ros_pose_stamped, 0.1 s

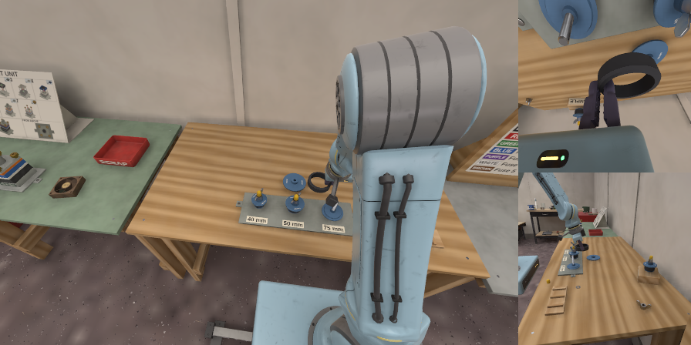R 472 23 112, 31 2 -95, -3 100 1, 7. Base. Camera 17 194 652, 65 8 -76, 12 -99 0
pose: {position: {x: 0.4718, y: 0.0235, z: 0.1118}, orientation: {x: -0.016, y: 0.988, z: 0.006, w: 0.156}}
gripper: {position: 0.0066}
base: {forward: 0.0000, left: 0.0000, turn_left: 0.000}

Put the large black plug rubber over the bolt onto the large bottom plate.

pose: {position: {x: 0.4499, y: -0.0113, z: 0.1179}, orientation: {x: 0.010, y: 0.988, z: 0.001, w: 0.152}}
gripper: {position: 0.0004}
base: {forward: 0.0000, left: -0.0001, turn_left: 0.000}
